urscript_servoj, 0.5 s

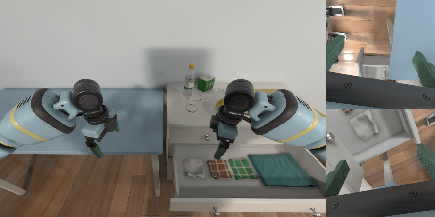R joints 92 42 -62 111 79 -107 -11, 468 -201 943, 0 1 -100, -96 27 1, 110. L joints 93 42 -63 110 79 -107 -38, 473 207 941, -1 0 -100, 98 -19 -1, 110. Torso joints 421. Base. Head 0 40. Camera 192 0 1338, 77 0 -64, 0 -100 0
servoj([1.6134, 0.7303, -1.0760, 1.9421, 1.3778, -1.8672, -0.1919]) # right
rq_move(1) # right
servoj([1.6302, 0.7348, -1.1012, 1.9184, 1.3769, -1.8611, -0.6707]) # left
rq_move(0) # left
set_torso([0.421])
set_base([0.000, 0.000, 0.0000])
set_head([0.0008, 0.6985])

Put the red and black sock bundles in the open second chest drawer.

servoj([1.6137, 0.7297, -1.0762, 1.9411, 1.3777, -1.8674, -0.1922]) # right
servoj([1.6303, 0.7347, -1.1012, 1.9174, 1.3769, -1.8610, -0.6714]) # left
set_base([0.001, 0.084, -0.0020])
